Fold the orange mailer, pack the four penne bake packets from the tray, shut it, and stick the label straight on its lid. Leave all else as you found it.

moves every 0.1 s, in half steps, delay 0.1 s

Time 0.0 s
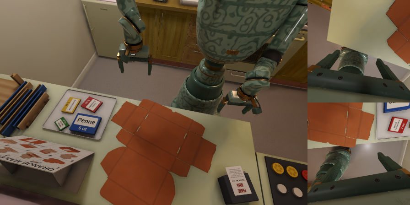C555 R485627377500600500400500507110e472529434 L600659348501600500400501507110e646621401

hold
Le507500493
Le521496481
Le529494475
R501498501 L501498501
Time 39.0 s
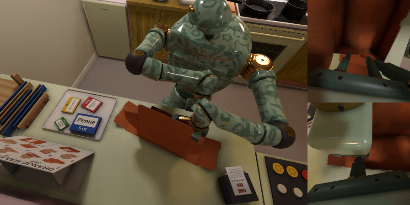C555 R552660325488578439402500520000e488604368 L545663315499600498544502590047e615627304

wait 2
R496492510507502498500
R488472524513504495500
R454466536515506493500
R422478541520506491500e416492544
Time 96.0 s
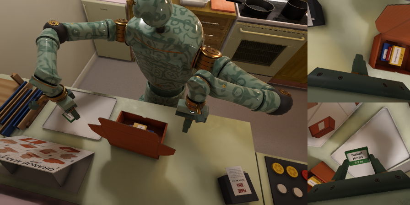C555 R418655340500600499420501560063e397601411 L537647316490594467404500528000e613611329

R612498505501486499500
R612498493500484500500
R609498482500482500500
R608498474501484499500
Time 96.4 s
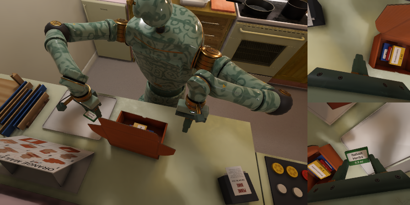C555 R444655339499600499413500549063e405597401 L537647316490594467404500528000e613611329

R605498471501484499500
R607498469499484499500
R607498469499484499500
R607498469499486499500
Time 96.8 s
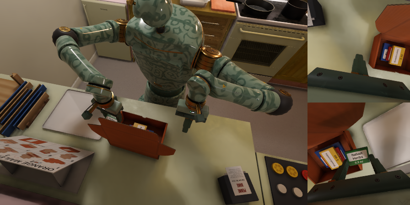C555 R466655332500600500408500539063e419597389 L537647316490594466404500528000e613611329

R605502468499484499500
R597516471499486499500
R584534475499488499500
R552546486
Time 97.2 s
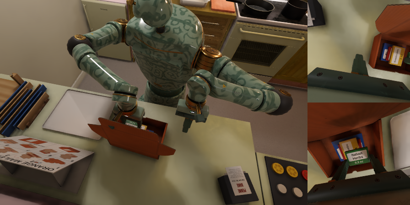C555 R485657327500600500405500530063e432598381 L537647316490594466404500528000e613611329

R517546494497498500500
R500538500
R497526500500500500518
R499514501500500500500
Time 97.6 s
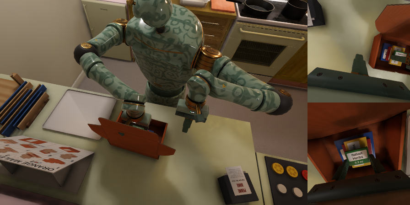C555 R489666326500600500404501528063e437604378 L537647316490594467404500528000e613611329

hold
hold
hold
hold
R500494500
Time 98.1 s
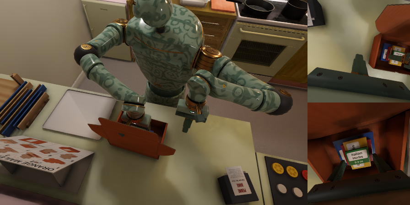C555 R489667326500600500404501528081e437605377 L537647316490594467404499528000e613611329

R500476500496500502500
R500454500493500502500
R494428500489500503500
R485414505487500505500
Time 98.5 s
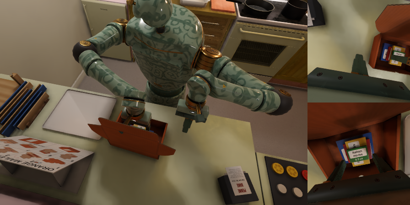C555 R489659325499600495404501528081e436599379 L537647316490594467404499528000e613611329

R462424516485500505500
R437448528483500506500
R419474536483500506500
R412490540485500505500
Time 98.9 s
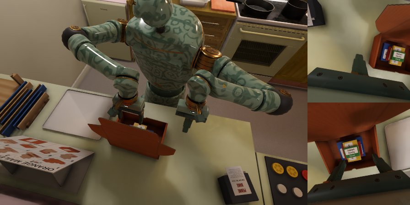C555 R479647329496599484404500528081e429592385 L537647316490594467404499528000e613611329

R410498542486500503500
R410498542487500505500
R410498542486500506500
R415498540487500505500
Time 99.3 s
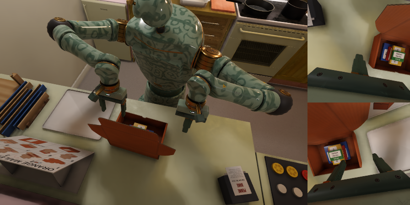C555 R458647338493596472404501528081e407592402 L537647316490594467404499528000e613611329

R430498533490500504500
R451500522494500503500
R476500510497500503500
R493500504
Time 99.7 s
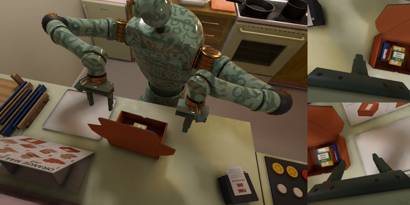C555 R447646343491594467404501528081e399594411 L537647316490594467404499528000e613611329

hold
R501498501
B499500501
B491497511
B476493528
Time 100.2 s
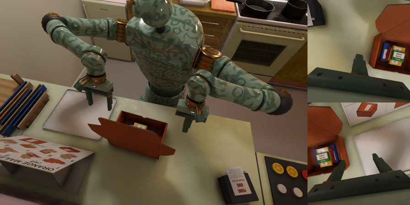C555 R447646343491594467404500527081e400594412 L538647317490594467404500528000e615611331

B462488546
B454483558
B454478562
B461484548
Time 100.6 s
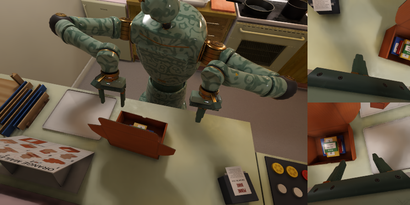C555 R464646348494594466401500517081e408594411 L556646331493594466402499518000e630611352

B477493527
hold
hold
hold
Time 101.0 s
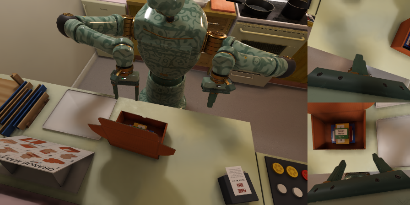C555 R475646354497594465400500507081e414594411 L569646346497594465400499508000e640611374

hold
hold
hold
hold
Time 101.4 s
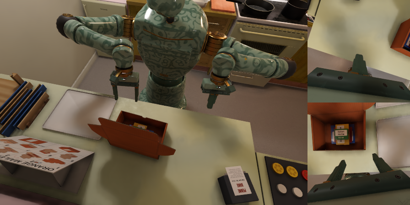C555 R475646353497594466400500508081e414594411 L569646345497594465400499508000e640611373

hold
R493490493499494499463 L488492489499508501540
R485482483497488500500 L474484475499518501540
R477474472497484500500 L458474463497526500540
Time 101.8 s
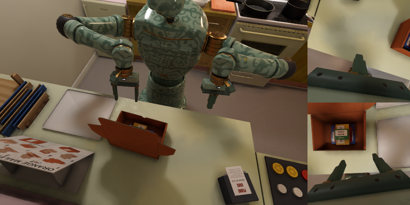C555 R474645352499594465400500505060e413594411 L567646344495593465401499512018e639611371

R474470467496480499500 L449468454496532502510
R471466464494476497500 L445466450496536502500
R469464462494476500500 L445466450494536503500
R471464461494476500500 L447466449494536503500
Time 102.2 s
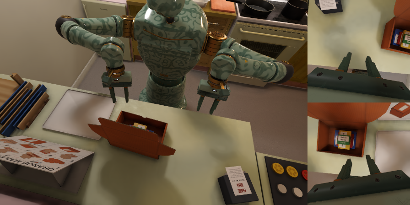C555 R468639345505593463401501489044e411597413 L557639334486593465406499535044e631611364

R472464462494478500500 L447464449494536503500
R471464464493478499500 L444464449496538504500
R471464464493476499500 L445464450494536503500
R471464464494476500500 L445466450494536503500
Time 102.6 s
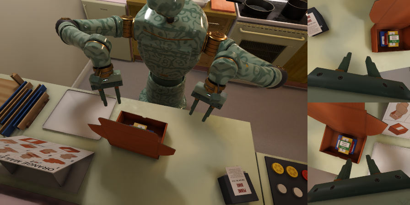C555 R463633338510592462403500475044e410599413 L547633324477592467417499556044e624611359

R471464464494476500500 L445466450494536503500
R471466464494478500500 L448466450494536503500
R471466464494478500500 L447464452494536503500
R474466467494476500500 L445464450494536503500
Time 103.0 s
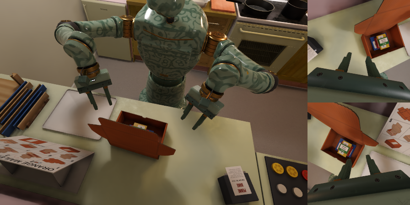C555 R456625329518591461410500457044e412600410 L534625312467590473437500578044e608611352

R475472468493478499500 L447464449494534503500
R479480461496484499500 L452472449496530502500
R478488454497492500500 L462482450496522502500
R485498458 L473494453496512502500
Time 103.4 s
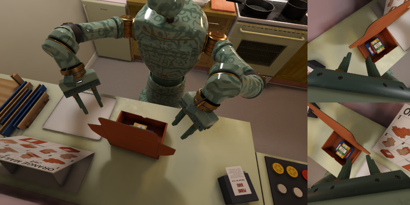C555 R451620322524589462416499445044e415600406 L524620303460590480455501589044e596609350

R489502468 L483502457
R495502485 L491502475
R498500496
hold
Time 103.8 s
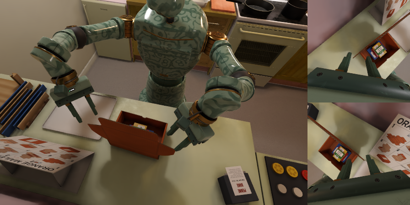C555 R449620315524589462417499444044e421600402 L520620294459589481460501592044e586608349

hold
R500530497507500504500 L500532497504500493500
R501560493516500510500 L498564496510500484500
R504574490519500509500 L497576494509498481500
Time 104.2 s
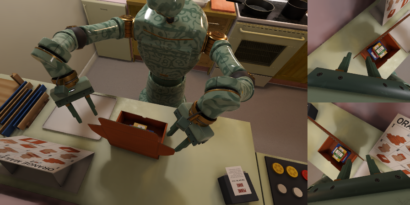C555 R449622315523590463417499444044e421601401 L520622294460590481460502592044e586609349

R506562494516502510487 L499564499507496484486
R506536508510512507500 L502536510500486494500
R507512518503524506476 L506512520493476504477
R509500525500530506500 L506500525490470510500
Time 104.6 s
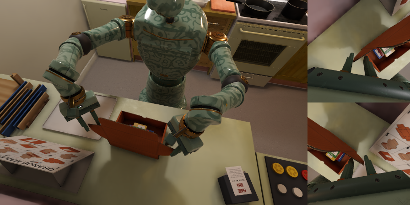C555 R450636315515595473414500449022e424604398 L520635294470594483454502589021e587614348

R512500525499530504500 L502500527490470510503
R513500524500532503500 L499502527489470512500
R516500521499532501500 L498502528489470512500e537520505
R519500518500532500500e496480510 L494502527490470513500
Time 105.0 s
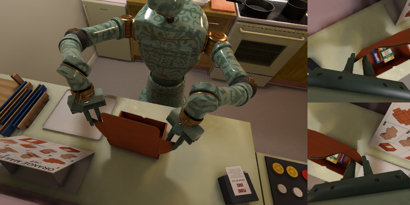C555 R452636319506595470405496470021e420602402 L521635299469589468435505576024e596618349

R522502518500530500503e500476508 L491504527489470512500
R522502518500530500500e502478507 L488504527488472513500
R520502517499530499500e503484503 L489502526488470513500
R523502514500532497500 L488502521488470513500
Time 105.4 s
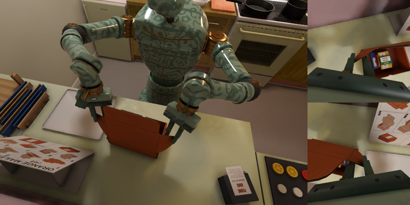C555 R455636323498595468400495492024e420598403 L520636304470583453420505560024e600619350

R524502512498532496500 L486502520486470512500
R524504509498530496500 L485504519487470510500
R524504507498530496500 L483506517489470512500
R526504505500530494500 L483506515486470512500
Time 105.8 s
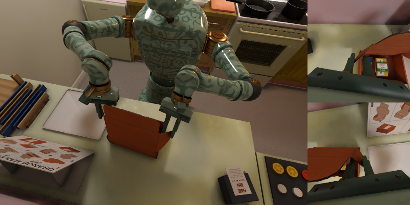C555 R458637325493594468401497512024e421595403 L518637308475577441410503543024e599619349

R524506504500530494476 L483506515486470512476
R524506501500528494500 L483504512486470512500
R521506501498526496500 L483504509485474510500
R510508507494514500500 L496506507479486508500
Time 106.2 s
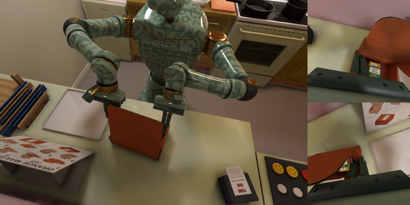C555 R464638325491594467406503535007e425592402 L514638311484568428402497520002e593617348

R506510514490500507500 L502508510470500505500
R502512516489492509500 L506510511465508505500
R499512516492490509500 L507508510463510504500
R498512517493490510500 L507508510463510504500
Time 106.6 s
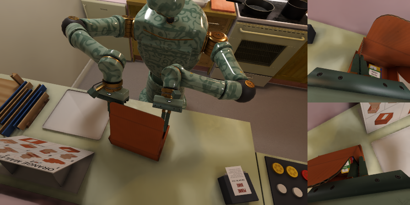C555 R465639327489590458406505535005e421593404 L514640313482555418402496519002e595621349

R499510516495492509519 L507508510465508502500
R497504514500494508500 L504504507476504502500
R496496510
R500480511506498506500
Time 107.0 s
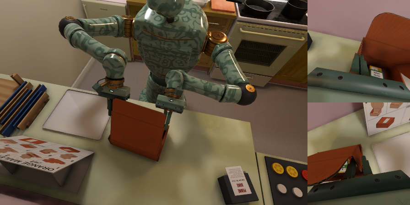C555 R464641330488586450404502528025e417594407 L515642315475536410403498526002e600627350

R503466514504494504500
R503442517509488505500
R502422516513482504500
R497412511510474507500
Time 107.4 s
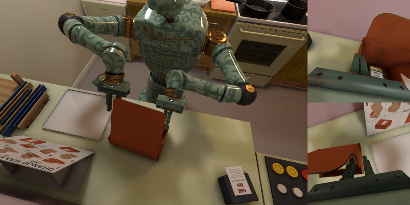C555 R465632333487588454402498522025e419588409 L515642315475536410404498526002e600627350

R490412507506470508500
R486414506503468508500
R490418502503468508500
R503434486500468508500 L500498500496500499500
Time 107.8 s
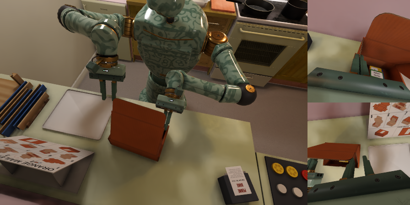C555 R463614334492589456400491500025e420583411 L515642315475536410403498526002e600627350

R519456466500468508540
R534478447502470510540
R544490437502470510540
R547496437500468508514
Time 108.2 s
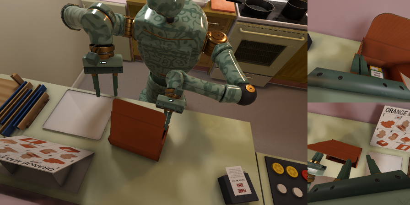C555 R468606326496590457404485478069e430583403 L515642315475536410404498526002e600627350

R544502440500468508500
R538524448500470508500
R533544460500470508500
R525542488503470508500
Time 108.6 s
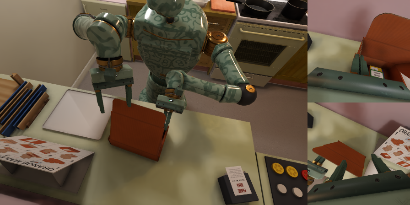C555 R476608316500591458411481458074e440586396 L515642315475536410404498527002e600627350

R520526517509470508500
R519514529513468507500
R519516529514466505500
R518524525514466505500
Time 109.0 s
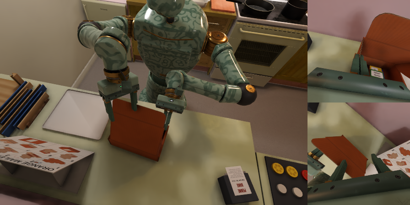C555 R481615317504594466426480436074e442591393 L515642315474536410404498527002e600627350

R516530524514466505500
R513538518514466505500
R512544514514466505500 L501500499
R510546507514466503500
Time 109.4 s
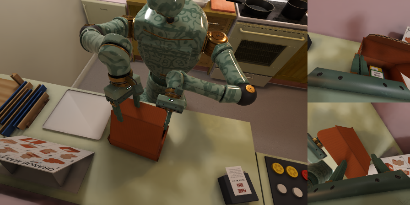C555 R484620320508597475442484420074e443593392 L515642315474535410404498527002e600627350

R507546501513464501500
R506544494513464501500
R503540489511468503500
R501528490506478503500
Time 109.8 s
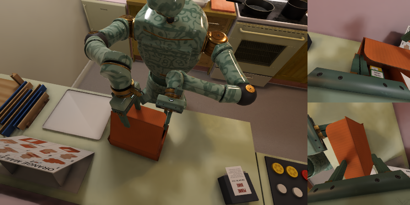C555 R487630320513599489466494406075e450600388 L515642315474536410404498527002e600627350

hold
hold
hold
L501496499497498500524
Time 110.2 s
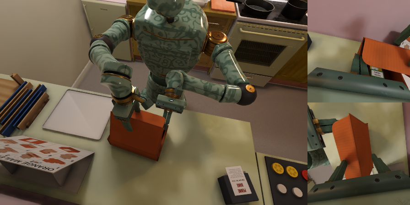C555 R487632320513599492473496404075e451601387 L515642315474536410404498527002e600627350

hold
hold
L499500501
L500498506
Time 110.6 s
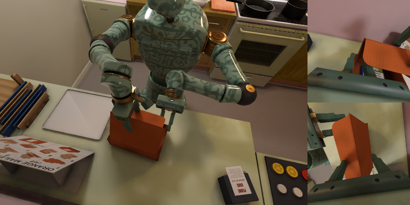C555 R487632320513599492473496404074e451601387 L515641315475535410404499526025e600627350

L503496514
L508488530
L512482545
L519484538500504497500
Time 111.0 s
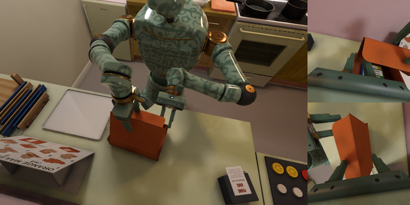C555 R487632320512599492473496404074e451601387 L517639320475535410404499526026e600627350

L527492515503510494500
L538500495505520489500
L548504485508528486500e603474534
L549504483510534484500
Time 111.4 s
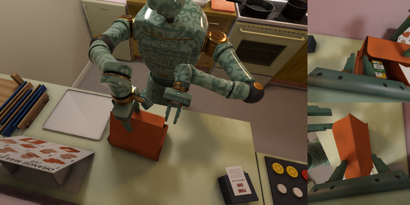C555 R487632320513599492473496404074e451601387 L523639322468539414407503536026e608626352

L538504484510534484500
L522506485508536483500
L511508486508536483500
L507508487508534483500
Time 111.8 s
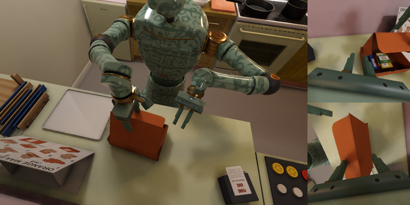C555 R487632320512599492473496404074e451601387 L530641318452550428421512561026e628621362

L507508487508534483500
L504510487510536484500
L501512487510536484500
L496512490508536483500
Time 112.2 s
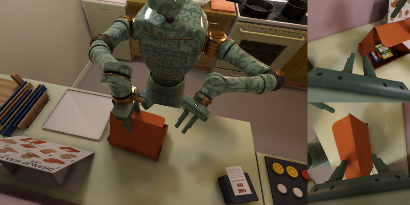C555 R487632320512599492473496404074e451601387 L531643315443561445441515579026e632620364

L494512494508534483500
L494514497509534481500
L494514497508534483500
L491514497508536483540
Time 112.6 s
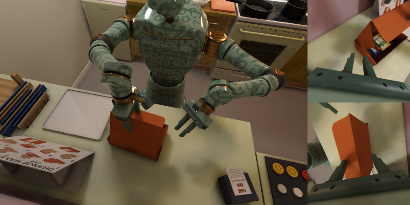C555 R487632320512599492473496404074e451601387 L530646313440571464464516592026e628618362

L490514499508536483540
L490514499508536483540
L490514499508534483535
L490514499508534483500
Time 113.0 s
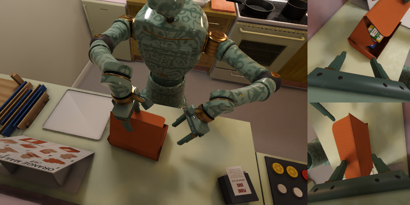C555 R487632320512599492473496404074e451601387 L528649313442580484491513599099e621618357

L490514499508534483500
L493514499508534483500
L493514499508534483500
R500508503500504500500 L487518499508530483500
